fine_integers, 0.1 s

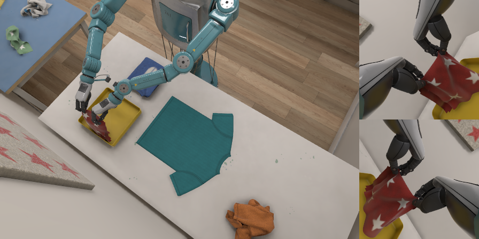R 761 -109 157, 52 0 -86, 81 34 48, 0, tips 19 45 122, 24 57 126, 5 50 123. L 761 0 157, 52 0 -86, -81 34 -48, 0, tips 18 -45 122, 23 -59 126, 4 -52 124. Base. Camera 814 575 1196, -25 -24 -94, -59 81 -5
76143,-10949,15707,15289,21821,4227,0,1943,4476,12202,2403,5720,12583,534,5035,12343,76087,-41,15669,-15329,21779,-4214,0,1826,-4472,12182,2311,-5852,12596,409,-5165,12367,0,0,0

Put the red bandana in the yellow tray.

74306,-10948,14785,15428,22020,4049,0,1977,7031,10790,1931,3430,11502,513,4213,11906,74260,-43,14753,-15431,21930,-4105,0,1951,-7016,10785,1921,-3375,11432,509,-4499,11977,7,11,1
